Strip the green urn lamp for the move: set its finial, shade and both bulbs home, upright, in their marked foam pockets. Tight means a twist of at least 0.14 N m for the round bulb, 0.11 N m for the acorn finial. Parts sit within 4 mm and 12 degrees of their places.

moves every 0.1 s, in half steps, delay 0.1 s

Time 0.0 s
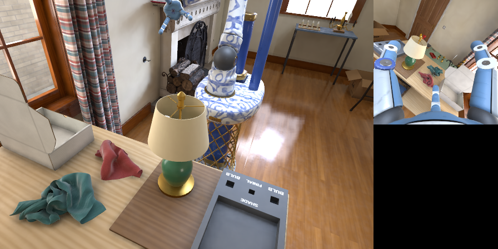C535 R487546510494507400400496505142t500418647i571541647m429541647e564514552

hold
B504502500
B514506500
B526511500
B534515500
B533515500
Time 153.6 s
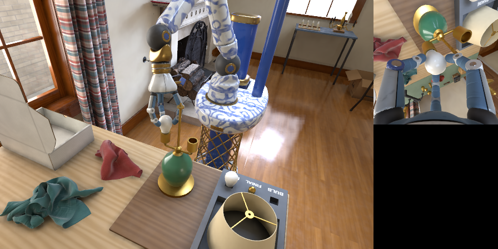C535 R492604401514593465534462414043t500470647i525515646m474514647e519511485

R495498495500388500500m511495496
R497498492500382500500i491494497e404564472
R497498492500382500500
R499498492500384498500
R503498491500384500500
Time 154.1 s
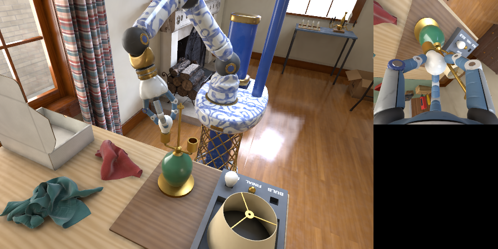C535 R491604401537593493591462485041t500471647i524515646m475514646e497527476

R503498491500390500500
R503498493500430500500
hold
hold
R502498500500500500500
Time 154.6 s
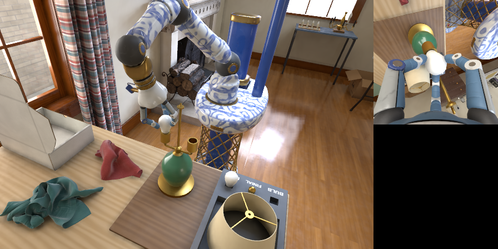C535 R492604400534593516582463542041t500471647i525515646m475515646e494533467

hold
Rt500507498i493495497m508496497
Rt500502499i497498499m503499499
R502498500500502500500t500499500i501500500m499500500
Rt500499500i501501500m499501500
R500500500500510500500t500499500i501501500m498501500
R498500502500548500500t500498500i502502500m498502500
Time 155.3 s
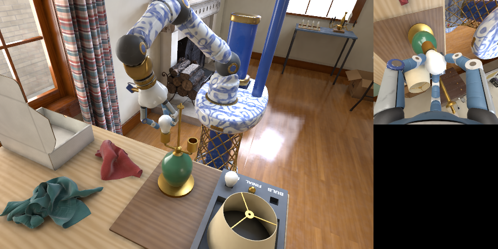C535 R492604400534593515584463540045t500469647i527515647m474515646e494533467

R499500506498590500500t500498500i502502500
R500498510498612500500
R502498510500618500500m499500500
R503500506500618500500m499500500
R503500506500616500500
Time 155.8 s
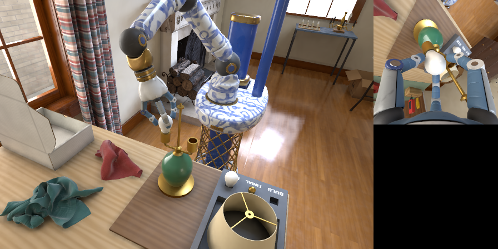C535 R492604401534593484584463461050t500467647i529517647m472517646e505519482

R503498506498616500500
R505498505498608500500
R503498504500568500500
hold
hold
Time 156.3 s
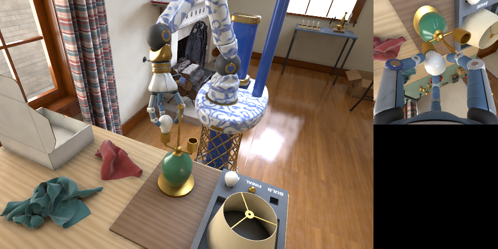C535 R492604401511593464527462411050t500467647i529517647m472517646e524509485

R500500500500500500500
hold
hold
R500500498500498500500t500504500i497498500m502499500
Rt500506500i495497500m504498500
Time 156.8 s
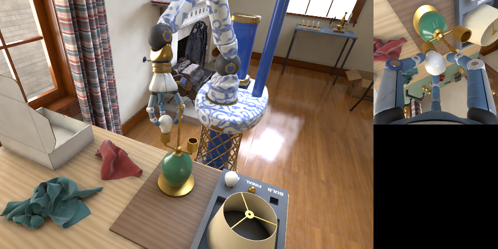C535 R492604401511593464527462411050t500467647i529517647m472517646e523509485

hold
R498498500500490500500t500502499i499499500m501499500
R498498498500450500500t500505498i495497498m504497498
R495500497500408500500t500509497i491494496m509495497
R493500495500388498500t500510497i490494496m511495496e398558485
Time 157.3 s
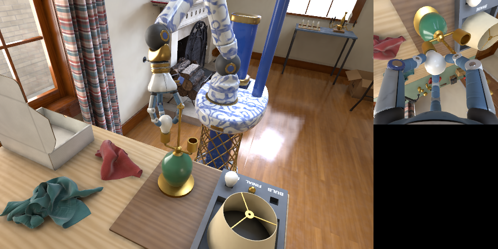C535 R492604401519593468548462421043t500470647i525515646m474514646e515513484

R495500493500382498500
R497500492500384500500
R501498492500382500500t500509497m510494496
R503498491500382500500
R503498491500392500500
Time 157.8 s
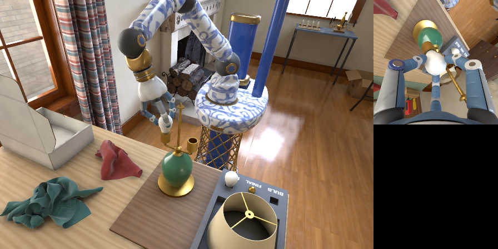C535 R491604401538593502592462506042t500471647i524514646m475515646e495530472

R503498493500432500500
hold
R502498500500496500500
hold
Rt500507498i493496497m507496497
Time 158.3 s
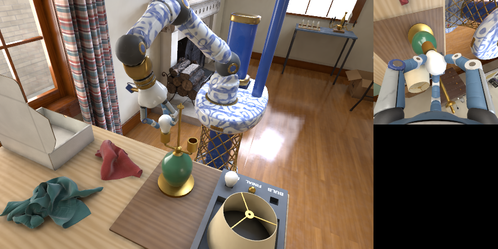C535 R492604400534593516582463543042t500471647i525514646m475515646e494533467

Rt500502499i497498499m502499499
Rt500499500i501500500m499500500
R502498500500502500500t500499500i501501500m499501500
R502500500500510500500t500499500i501501500m498501500
R500500502500550500500t500498500i502502500
R499500506500592500500t500498500
R500500510498612500500
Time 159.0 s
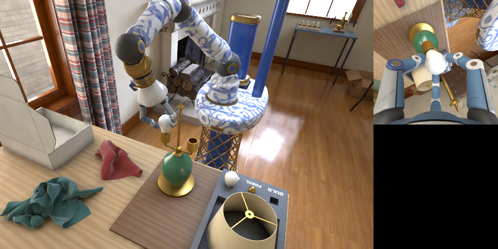C535 R492604400537593504592462511049t500467647i528516647m472516646e496529472

R499500508498616500500t500499500
R501498506500616500500
R503498506500616500500m499501500
R505498505500616500500i501500500
R505498505498608500500
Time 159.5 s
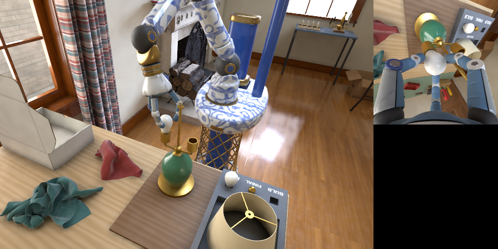C535 R492604401521593469552462423050t500467647i528517647m472517646e516513484

R502498502498568500500
hold
R498500500
hold
hold
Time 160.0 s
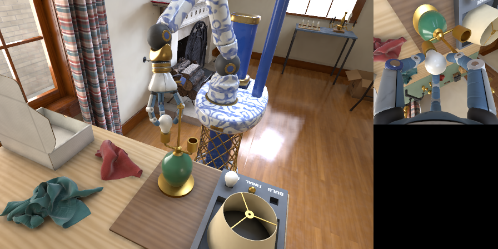C535 R492604401511592463527462412051t500467647i529517647m471517646e524509485

hold
hold
R502502500
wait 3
R500498500t500506499i496498500m503498500
R498498500
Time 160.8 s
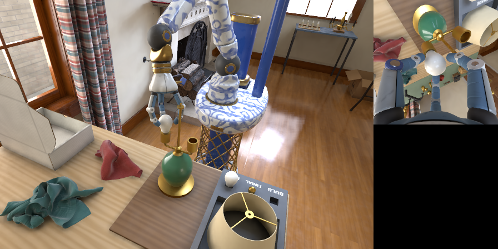C535 R492604401511592464527462412051t500467647i529517647m471517646e524509485

R498498500t500505500i496498500m503498501
R498498500500490500500t500499500i497498500m503498500
R498498498500450500500t500504499i496498499m503498499e447520501
R495500497502408500500t500508497i492495497m507496497
R493500495500388500500t500511496i490494496m511495496
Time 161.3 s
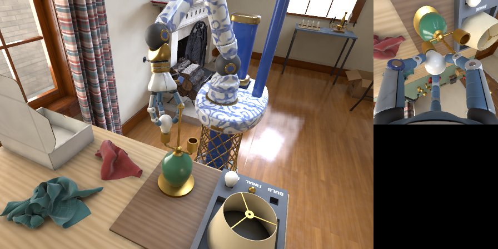C535 R492604401523593470556462427043t500470647i525515647m474514646e514513485

R497500492500384500500
R497498492500384500500
R499498492500382500500i491493496
R501498492500384500500
R503498491502392500500
